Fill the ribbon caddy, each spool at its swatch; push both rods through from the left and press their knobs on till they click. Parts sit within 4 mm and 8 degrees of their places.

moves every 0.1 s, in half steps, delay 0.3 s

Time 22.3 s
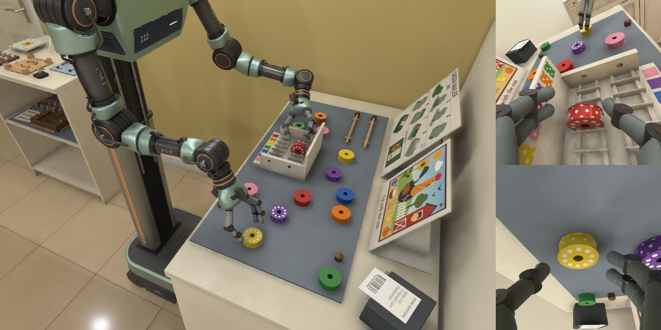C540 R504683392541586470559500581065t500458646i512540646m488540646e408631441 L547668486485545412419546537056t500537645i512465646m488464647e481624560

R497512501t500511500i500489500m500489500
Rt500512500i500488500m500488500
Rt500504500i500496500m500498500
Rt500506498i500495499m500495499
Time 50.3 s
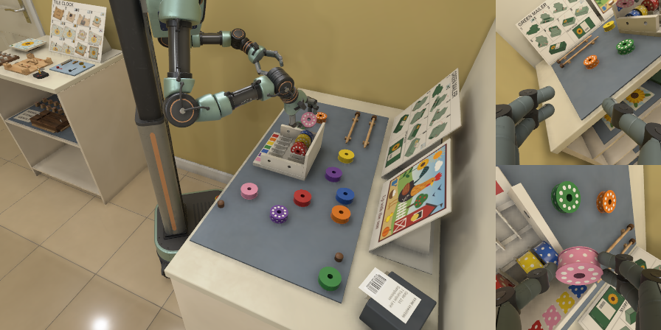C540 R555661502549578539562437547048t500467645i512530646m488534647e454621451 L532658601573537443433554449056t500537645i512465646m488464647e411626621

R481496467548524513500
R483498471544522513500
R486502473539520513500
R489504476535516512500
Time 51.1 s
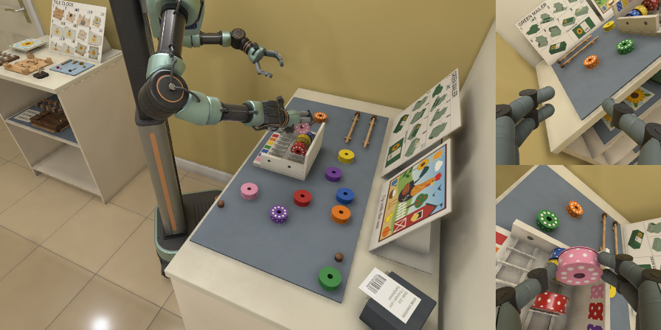C540 R549660489554554565580443481048t500467645i512530646m488534647e452593421 L532658601574537443433554449056t500537645i512465646m488464647e411626621

R499510497519508507500
R500504500
hold
R497498501500500500500
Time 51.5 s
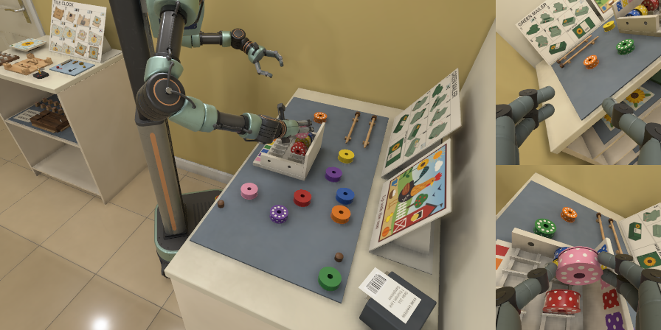C540 R548663487556546569581454465048t500467645i512530646m488534647e450597424 L532658600574537443433554449056t500537645i512465646m488464647e411626621

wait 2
R499498502
hold
R499510502
R500530500
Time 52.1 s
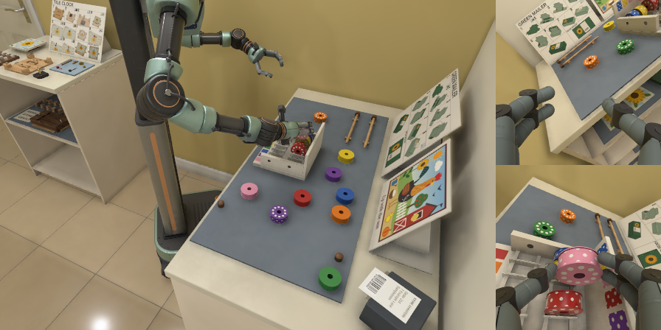C540 R548663487556545569581455463048t500467645i512530646m488534647e450598424 L532658600574537443433554449056t500537645i512465646m488464647e411626621

R500544500
R500546500
R500542500
R500536500
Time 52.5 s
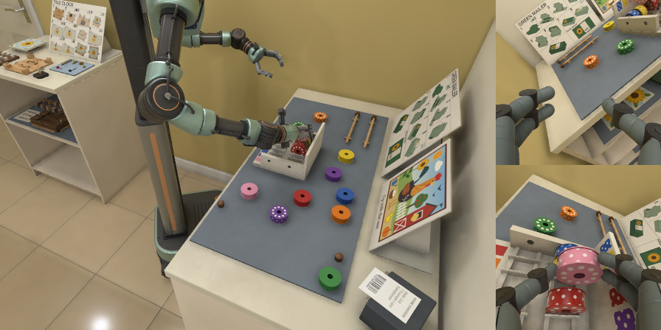C540 R548669487556545569581455463048t500467645i512530646m488534647e448603429 L532658600574537443433554449056t500537645i512465646m488464647e411626621

R500530500
R501524498500500500500
R501516498
hold
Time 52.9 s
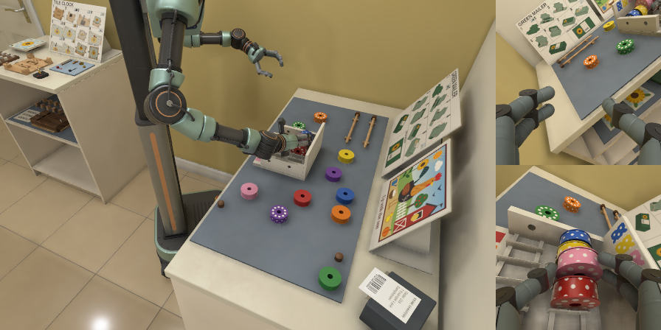C540 R549677487556545569581455463048t500467645i512530646m488534647e448610435 L532658601574537443433554449056t500537645i512465646m488464647e411626621

hold
R497498501t500512497i500497500
hold
hold
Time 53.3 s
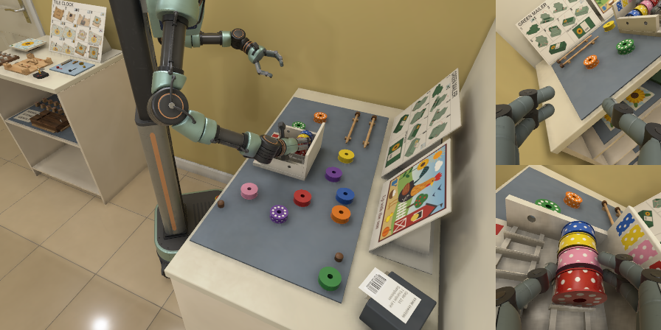C540 R549679486556545569581455463048t500467645i512530646m488534647e449611437 L532658601574537443433554449056t500537645i512465646m488464647e411626621

Rt500509498i500497500m500490498
Rt500503500i500499500m500496500
Rt500499500i500501500m500501500
Rt500498500i500502500m500502500
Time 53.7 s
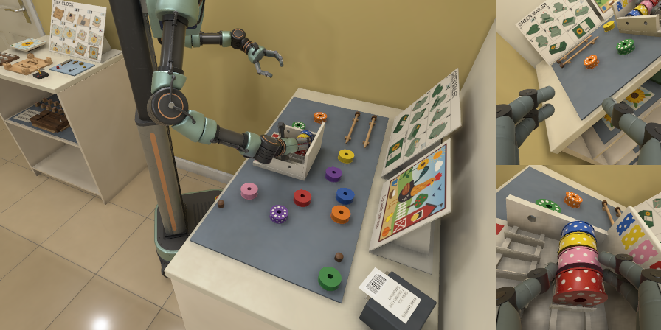C540 R549679486556545569581455463048t500468645i512531646m488534647e449611437 L532658601574537443433554449056t500537645i512465646m488464647e411626621

Rt500497500i500503500m500503500
hold
Rt500498500i500503500m500501500
hold
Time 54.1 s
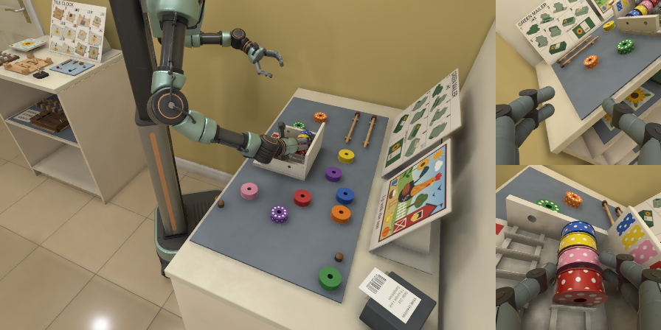C540 R549679486556545569581455463052t500465645i512532647m488537647e449611437 L532658601574537443433554449056t500537645i512465646m488464647e411626621

R499496502t500498500
R496484502
R494470501
R492456502m500499500
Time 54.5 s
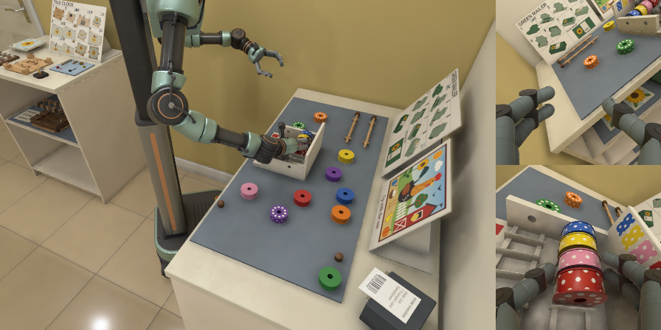C540 R549679486556545569581455463055t500464645i512535646m488537647e449611437 L532658601574537443433554449056t500537645i512465646m488464647e411626621

R491450504
R489446507502500504500i500501500
R488450509504500509500
R486460510504500512500
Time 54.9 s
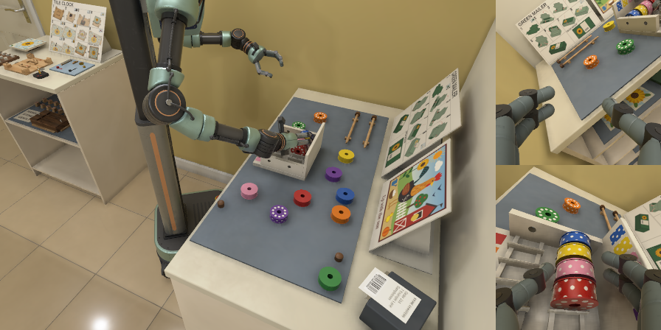C540 R548672487556545569581455464056t500463645i512535646m488537647e448605431 L532658601574537443433554449056t500537645i512465646m488464647e411626621

R486474510503500511500
R489486507503500507500
hold
hold
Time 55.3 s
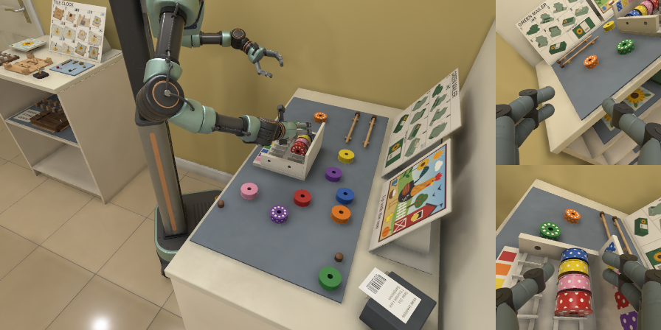C540 R545664489553548570584462462056t500463645i512536646m488537647e449597424 L532658600574537443433554449056t500537645i512465646m488464647e411626621

hold
hold
R499498502
R498498503
hold
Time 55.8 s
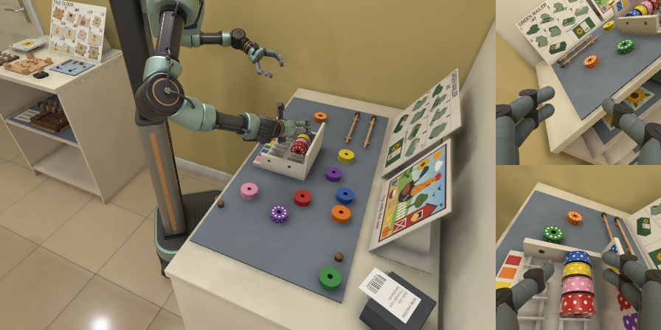C540 R545663489552547571585463462056t500463645i512536646m488537647e449596423 L532658601574537443433554449056t500537645i512465646m488464647e411626621

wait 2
B500500498
B500499492
B500497483
B500496474
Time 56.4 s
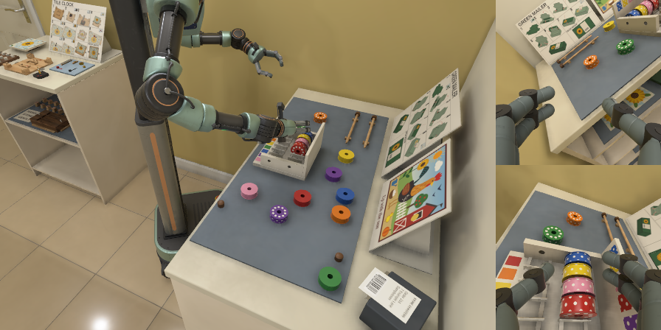C540 R545663489552547571585463462056t500463645i512536646m488537647e449596423 L532658601574537443433554449056t500537645i512465646m488464647e411626621

B499495466
B499493457
B499492449
B499491442
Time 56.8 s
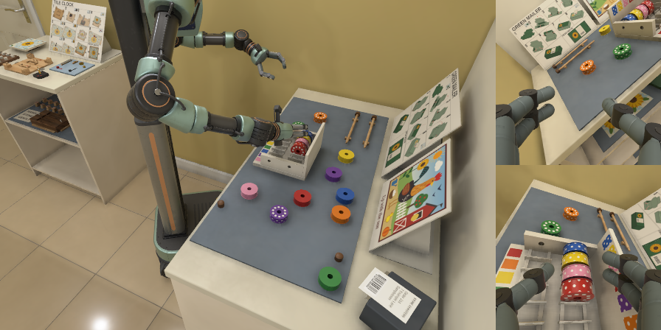C540 R542663482556547568582463457056t500463645i512536646m488537647e444596422 L535658594570537439430554452056t500537645i512465646m488464647e415626621

B499491436
B499490430
B499489426
B499488420
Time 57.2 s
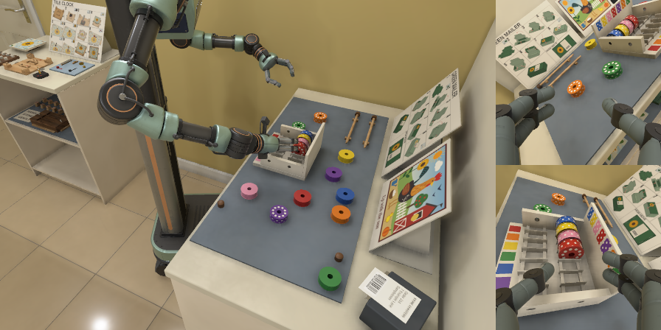C540 R530663459567547557574463443056t500463645i512536646m488537647e421596417 L543658570558537428423554466056t500537645i512465646m488464647e430626618

B499488418
B498487416
B498487416
B498487414
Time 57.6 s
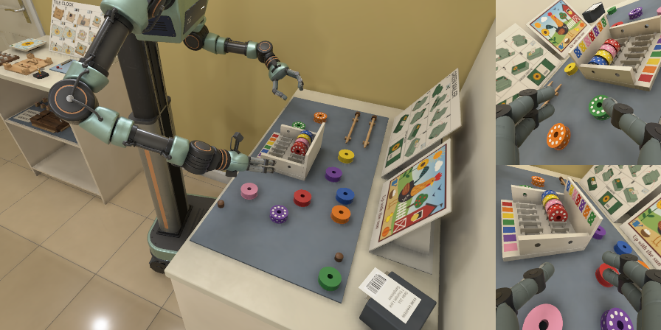C540 R508663433578547540559463428056t500463645i512536646m488537647e393596417 L547658539540537416417554484056t500537645i512465646m488464647e448626611

B498488415
B498487415
B499488419
B499489423
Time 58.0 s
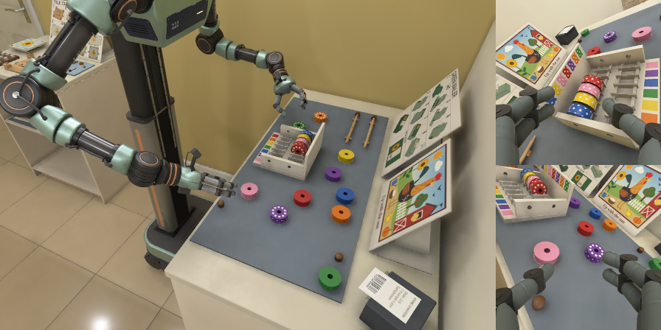C540 R479663412586547520540463416056t500463645i512536646m488537647e364596424 L542658505519537409416554505056t500537645i512465646m488464647e464626599

B499490428
B499490432
B499491440
R501498503 B499492447
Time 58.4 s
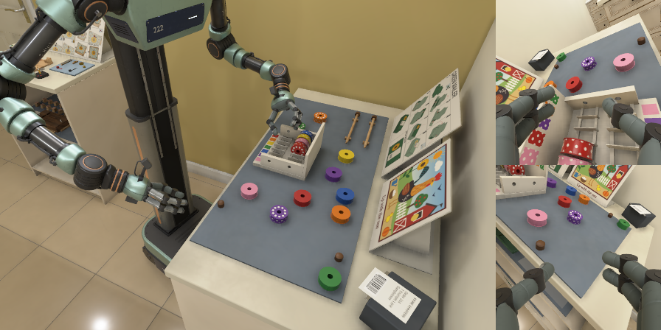C540 R452663400588547502522463410056t500463645i512536646m488537647e345596434 L532658479500537407418554521056t500537645i512465646m488464647e473626588

B499493455
B500494461
B500495470
B500497479
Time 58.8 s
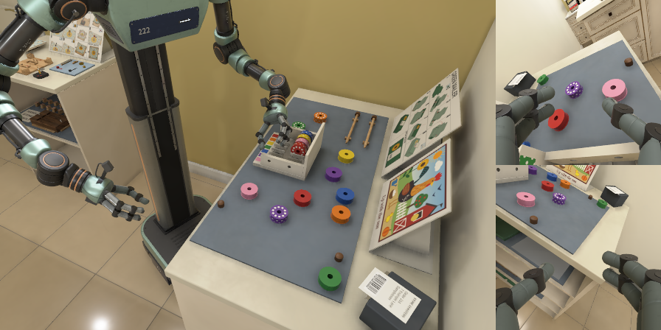C540 R428663395587547487506463407056t500463645i512536646m488537647e327597447 L520658459484537408423554535056t500537645i512465646m488464647e481626576

B499498488
hold
hold
hold
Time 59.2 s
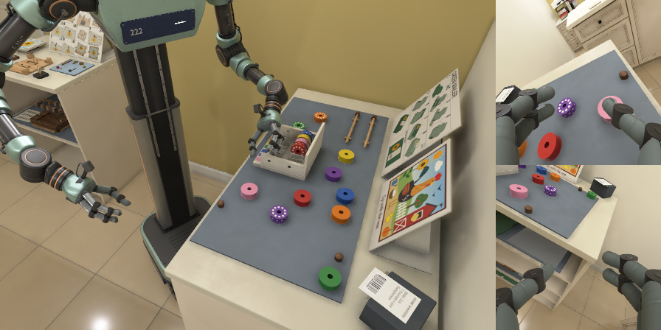C540 R417663393586547480499463407056t500463645i512536646m488537647e319597455 L513658450477537410426554541056t500537645i512465646m488464647e484626569

hold
hold
hold
L500490500498508492500t500502500i500498500m500498500
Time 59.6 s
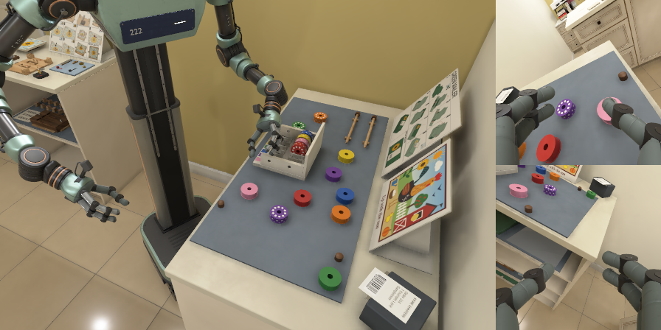C540 R416663394586547480499463407056t500463645i512536646m488537647e318597456 L513658450477537410426554541056t500537645i512465646m488464647e484626569

L502482497497516482500t500504500i500495500m500496500
L508480486496524472500
L513486480496528465500t500504500i500496500m500497500
L515496472497534460500m500498500
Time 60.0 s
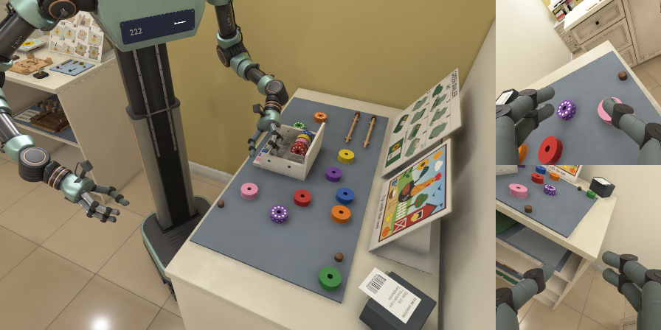C540 R416663394586547480499463407056t500463645i512536646m488537647e318597456 L513657449474537411432559544058t500538645i512463646m488463647e486626568

L515502469496536457500
L515506469496538457500
L514508471496538457500
L514510471496536457500
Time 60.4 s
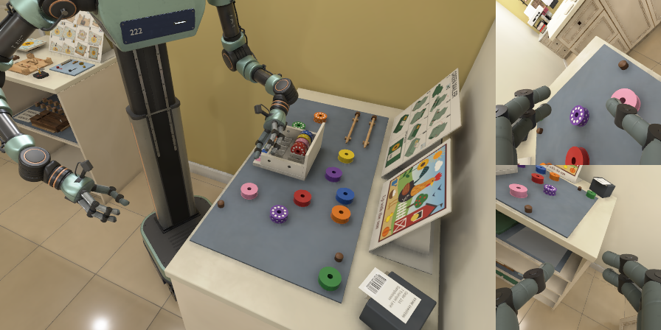C540 R416663394586547480499463407056t500463645i512536646m488537647e318597456 L516656444465543417462575554065t500542645i512460646m488460647e492628559

L514510471494538456500
L514510473494536456500
L512510472495538455500
L511512474497536456500
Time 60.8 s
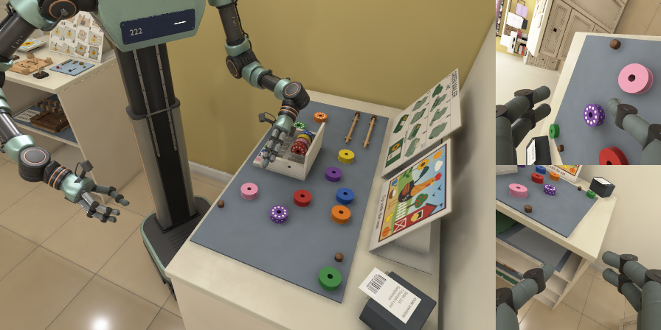C540 R416663394586547480499463407056t500463645i512536646m488537647e318597456 L519658437459552425502582556066t500542645i512460646m488460647e497629546

L511512474497538456500
L511514474496538457500
L511512474494538456500
L511512474494536456500
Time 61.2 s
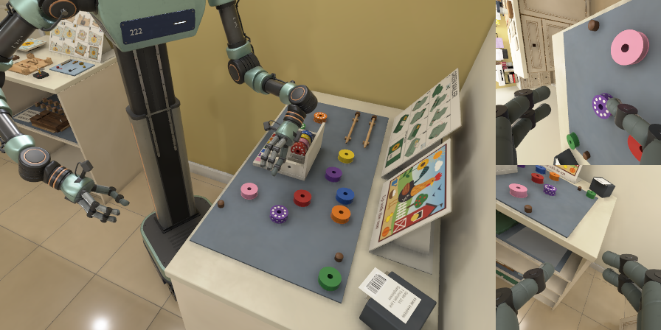C540 R416663394586547480499463407056t500463645i512536646m488537647e318597456 L521661431458563435542577548066t500542645i512460646m488460647e498628534

L510514476495536455500
L509516475495538455500
L509516475494538456500
L511518474494536456500
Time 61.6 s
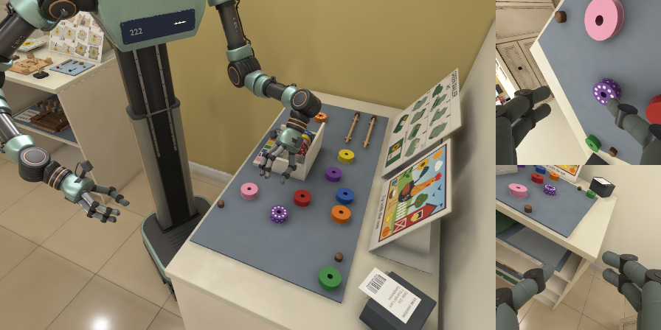C540 R416663394586547480499463407056t500463645i512536646m488537647e318597456 L523664426462572442571563532066t500542645i512460646m488460647e499626526

L510518476494536456500
L509522478497536456500
L509524478496536457500
L506526483495532462500
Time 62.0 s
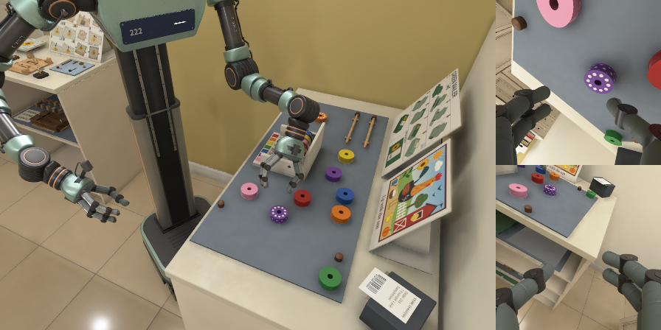C540 R416663394586547480499463407056t500463645i512536646m488537647e318596456 L526669420472581448594535504066t500542645i512460646m488460647e496624515

L505524489496526469500
L503520495496520476500
L503516499499514483500
L501508503499506490500
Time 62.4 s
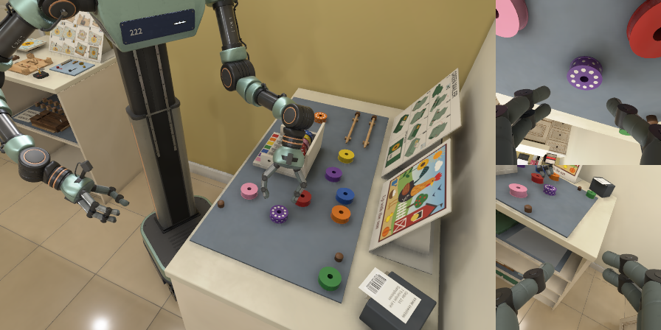C540 R416663394586547480499463407056t500463645i512536646m488537647e318596456 L527674416482585451598510483066t500542645i512460646m488460647e493623511

hold
hold
hold
hold
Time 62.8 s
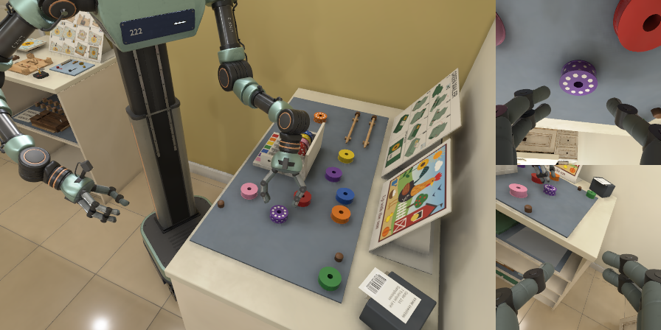C540 R416663394586547480499463407056t500463645i512536646m488537647e318596456 L528677415488587451597500474066t500542645i512460646m488460647e491623510

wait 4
L502516504
L502536504499502502500t500499500
L501542503
L501536503i500501500m500501500
L501528503t500496500i500504500m500503500
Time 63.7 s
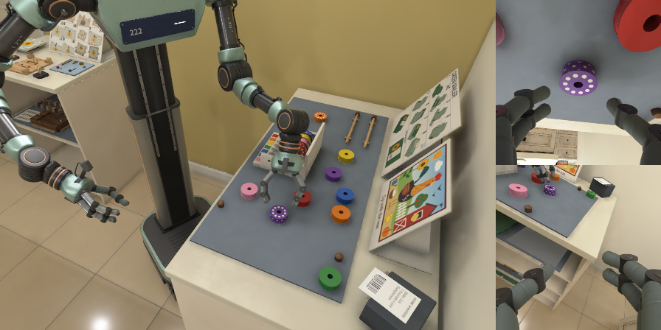C540 R416663394586547480499463407056t500463645i512536646m488537647e318596456 L528679416487586451597500474066t500542645i512460646m488460647e492623510

L500522504
L500512504t500489500i500511500m500511500
Lt500489500i500511500m500512500
Lt500497500i500503500m500502500
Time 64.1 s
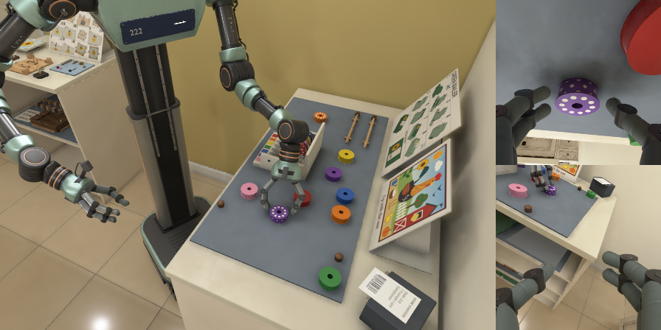C540 R416663394586547480499463407056t500463645i512536646m488537647e318596456 L528686416486586451596500474064t500541645i512460646m488460647e493623510

Lt500495499i500504500m500504499
Lt500491498i500505499m500508498
L501500503500500500500m500509498
L501484503499498502500t500489498i500508499m500512498
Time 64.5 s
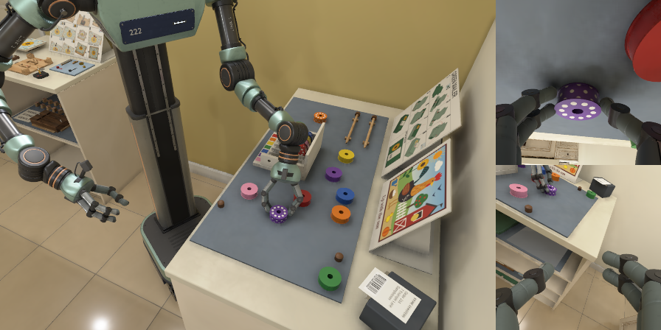C540 R416663394586547480499463407056t500463645i512536646m488537647e318597456 L528687416486586451597500474051t500534646i512467646m488465647e493623510

L501466506501492506500m500513498
L502454515503482514500t500489498
L502454527504470524500
L505458538504462531500i500504500
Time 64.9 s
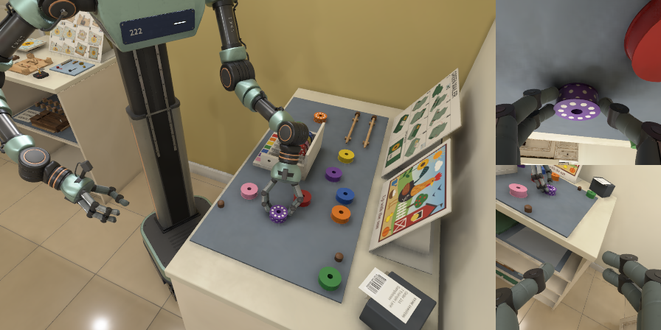C540 R416663393586547480499463407056t500463645i512536646m488537647e318597456 L528686416486586451597502475047t500532645i512470646m488466647e493623510

L506464546504458535500
L509468550503456537500
L509472553502456539500
L511476551500458538500
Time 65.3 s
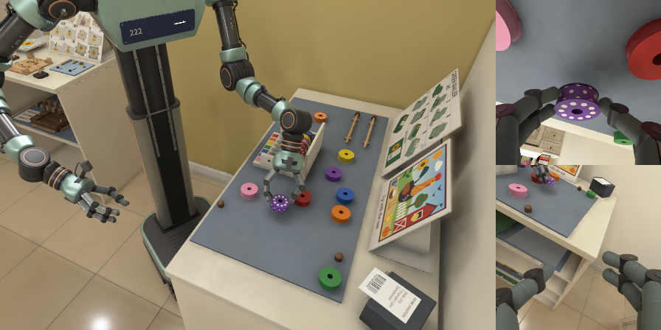C540 R416663394586547480499463407056t500463645i512536646m488537647e318596456 L528677421482585450598519497047t500532645i512470646m488466647e494625517

L511478551500458538500
L511480551501456540500
L510482549501458540500
L511482551499458539500
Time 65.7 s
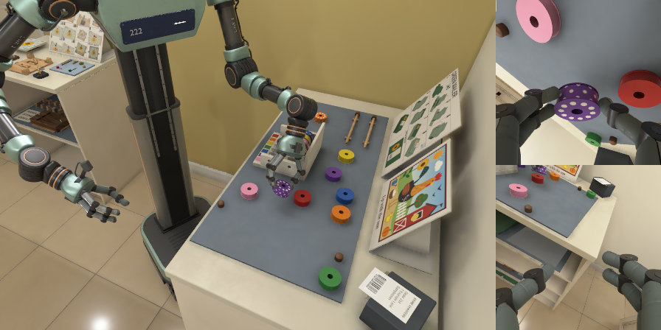C540 R416663394586547480499463407056t500463645i512536646m488537647e318596456 L530672430477581446588541524047t500532645i512470646m488466647e496627526

L511484551499458539500
L511484551498458541500
L512484550498458541500
L512486550498460541500
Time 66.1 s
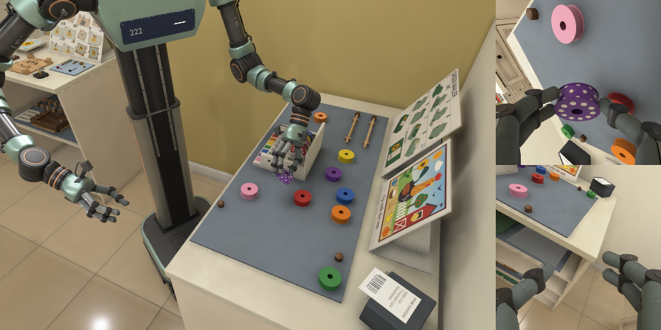C540 R416663394586547480499463407056t500463645i512536646m488537647e318597456 L532668441473573437558565550047t500532645i512470646m488466647e502627544

L512486550500460542500
L513486551500460542500
L513486551498462541500
L512488552497462543500
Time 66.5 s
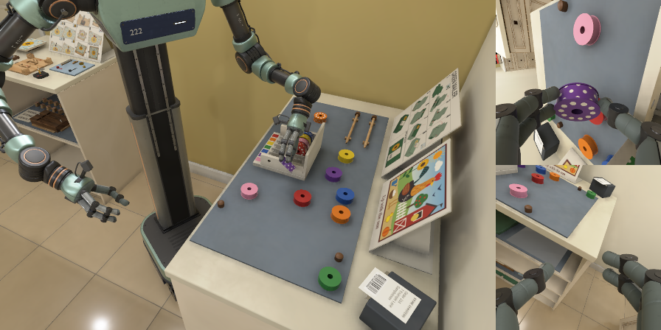C540 R416663394586547480499463407056t500463645i512536646m488537647e318597456 L535665450472565430525576560047t500532645i512470646m488466647e505625556

L513488555497460543500
L515488556499462544500
L516490557499464544500
L516492557499464544500
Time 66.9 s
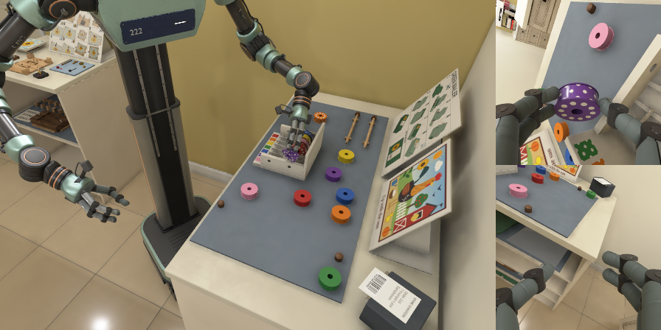C540 R416663394586547480499463407056t500463645i512536646m488537647e318597456 L538662460475557422483577561047t500532645i512470646m488466647e509618572

L516496557500464542500
L516502550499470539500
L517508541500474533500
L514514527500480526500
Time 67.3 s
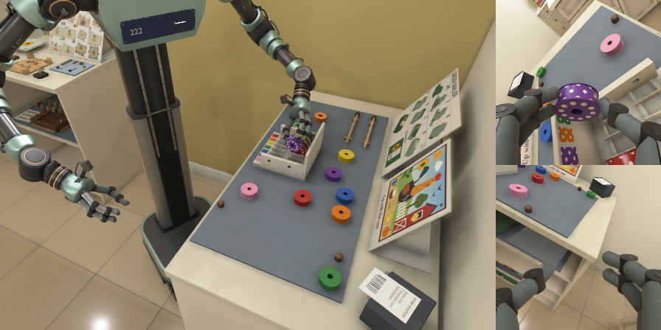C540 R416663394586547480499463407056t500463645i512536646m488537647e318597456 L542660473481549415440563549047t500532645i512470646m488466647e514605588

L506516513499488516500
L501510506499494509500
L499502502
hold
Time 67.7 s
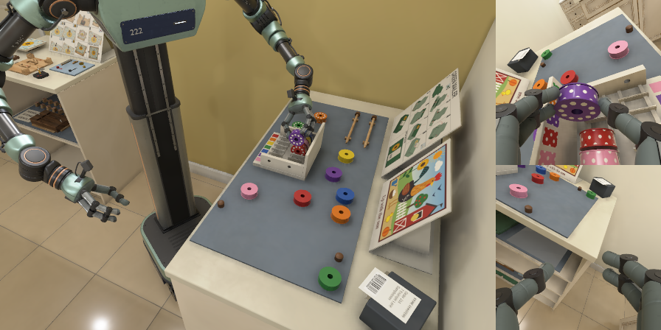C540 R416663394586547480499463407056t500463645i512536646m488537647e318597456 L545662480485545412421548538047t500532645i512470646m488466647e515602592

hold
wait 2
L498498499
hold
hold
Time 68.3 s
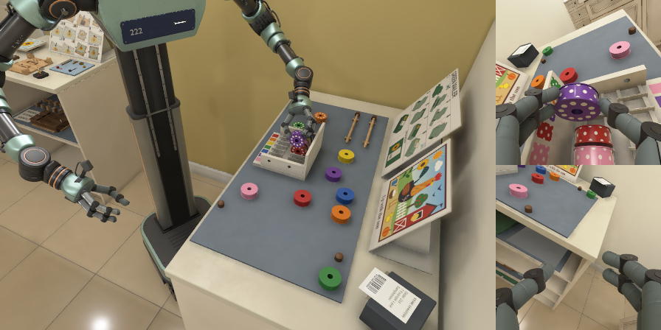C540 R416663394586547480499463407056t500463645i512536646m488537647e318597456 L545663480486545412419546537047t500532645i512470646m488466647e514602591

hold
L499520502499500502500
L498542499497502505500
L498550499495502504500
L501546498496502502500
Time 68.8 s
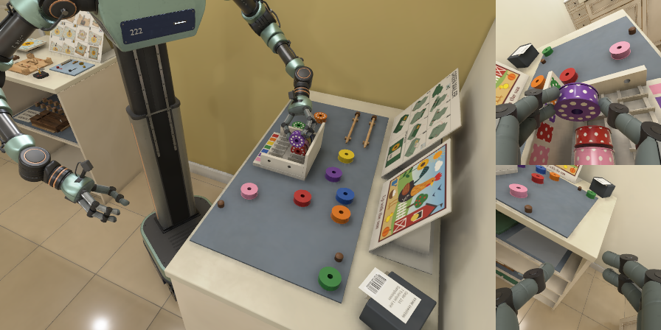C540 R416663394586547480499463407056t500463645i512536646m488537647e318597456 L545663480486545412419546537047t500532645i512470646m488466647e513604591

L500538500
L502532501
L502526501
L502520501
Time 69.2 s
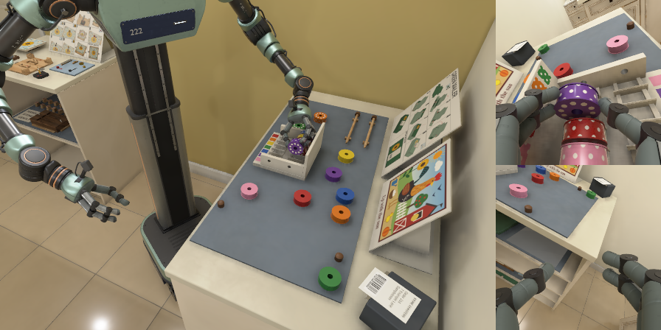C540 R416663394586547480499463407056t500463645i512536646m488537647e318597456 L545674479483542411418544536047t500532645i512470646m488466647e508612584

L500510500
hold
L499500502
hold
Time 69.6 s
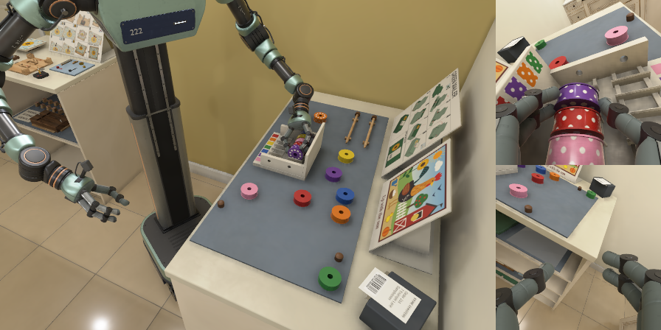C540 R416663394586547480499463407056t500463645i512536646m488537647e318597456 L545679479483542411418545536047t500532645i512470646m488466647e507615581

Lt500492498m500510498
Lt500497500i500501500m500503500
Lt500501500i500499500m500499500
Lt500502500i500498500m500498500
Lt500503500i500496500m500497500
Lm500497500
Lt500502500i500497500m500498500
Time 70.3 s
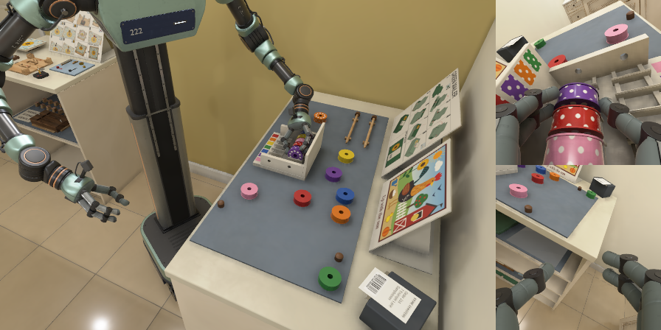C540 R416663394586547480499463407056t500463645i512536646m488537647e318597456 L545679479483542411418544536049t500533646i512470646m488465647e507615580

Lt500502500i500497500m500501500
L499496502
L498482503
L495464504
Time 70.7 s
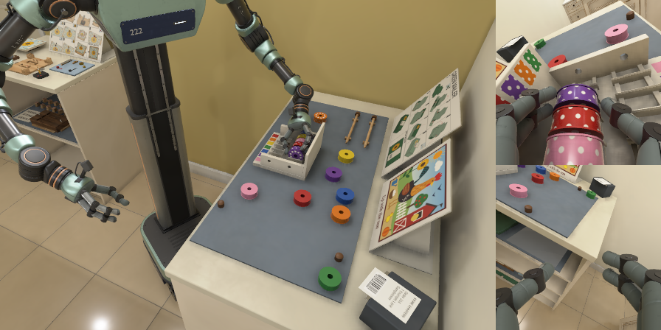C540 R416663394586547480499463407056t500463645i512536646m488537647e318597456 L545679479483542411418544536055t500536646i512466646m488462647e507615580

L492448505
L491442506503502502500
L494448510516506505500
L500458514529510506500
